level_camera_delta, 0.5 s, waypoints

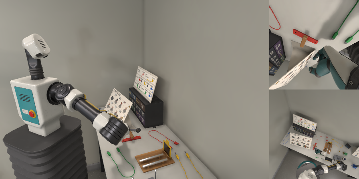R -105 683 1108, -14 -3 99, -13 99 1, 16, tips 15 25 124, 15 69 125, 6 44 74, -10 40 66, -21 39 60. Base. Camera 824, -1 33 94, 100 2 0

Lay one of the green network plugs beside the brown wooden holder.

R469543492463524547501t500499501i499500500m500500500l500500500 B500500500
